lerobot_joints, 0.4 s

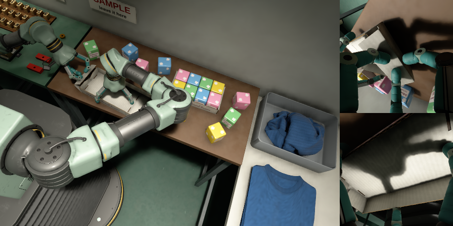R joints 77 38 -92 115 -131 94 25, 432 -128 21, 1 12 -99, -91 -41 -6, 142, tips 0 -86 142, 75 43 143, -72 42 143. L joints 48 31 -53 107 -131 97 115, 446 34 42, -6 -57 -82, 8 81 -58, 24, tips 0 20 132, 17 -10 133, -17 -10 133. Torso joints 394. Base. Camera 5 -469 907, 44 8 -90, 36 -93 9
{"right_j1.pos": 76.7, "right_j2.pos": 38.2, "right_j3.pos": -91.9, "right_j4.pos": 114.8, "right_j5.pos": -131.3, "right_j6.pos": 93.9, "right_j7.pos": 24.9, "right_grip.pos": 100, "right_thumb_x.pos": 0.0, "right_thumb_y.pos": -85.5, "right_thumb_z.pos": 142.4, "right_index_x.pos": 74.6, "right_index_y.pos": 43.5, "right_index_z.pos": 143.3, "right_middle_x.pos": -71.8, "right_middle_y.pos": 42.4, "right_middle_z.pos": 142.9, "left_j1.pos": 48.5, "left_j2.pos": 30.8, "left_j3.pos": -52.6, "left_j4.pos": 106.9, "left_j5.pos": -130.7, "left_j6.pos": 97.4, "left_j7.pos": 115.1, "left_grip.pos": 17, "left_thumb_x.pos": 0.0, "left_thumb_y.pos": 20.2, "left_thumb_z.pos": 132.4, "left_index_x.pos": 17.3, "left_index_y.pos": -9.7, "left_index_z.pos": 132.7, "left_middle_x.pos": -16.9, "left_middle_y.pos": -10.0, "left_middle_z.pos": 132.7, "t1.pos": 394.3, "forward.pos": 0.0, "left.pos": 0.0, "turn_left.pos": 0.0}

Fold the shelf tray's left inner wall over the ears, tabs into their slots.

{"right_j1.pos": 74.6, "right_j2.pos": 39.4, "right_j3.pos": -90.8, "right_j4.pos": 114.7, "right_j5.pos": -130.6, "right_j6.pos": 90.9, "right_j7.pos": 24.3, "right_grip.pos": 96, "right_thumb_x.pos": 0.0, "right_thumb_y.pos": -74.6, "right_thumb_z.pos": 148.3, "right_index_x.pos": 53.3, "right_index_y.pos": 30.8, "right_index_z.pos": 150.9, "right_middle_x.pos": -62.1, "right_middle_y.pos": 35.9, "right_middle_z.pos": 149.0, "left_j1.pos": 48.6, "left_j2.pos": 30.5, "left_j3.pos": -52.7, "left_j4.pos": 106.6, "left_j5.pos": -130.8, "left_j6.pos": 97.4, "left_j7.pos": 115.1, "left_grip.pos": 17, "left_thumb_x.pos": 0.0, "left_thumb_y.pos": 20.1, "left_thumb_z.pos": 132.4, "left_index_x.pos": 17.4, "left_index_y.pos": -10.5, "left_index_z.pos": 132.3, "left_middle_x.pos": -17.1, "left_middle_y.pos": -10.4, "left_middle_z.pos": 132.8, "t1.pos": 393.9, "forward.pos": 0.1, "left.pos": -0.1, "turn_left.pos": 0.0}
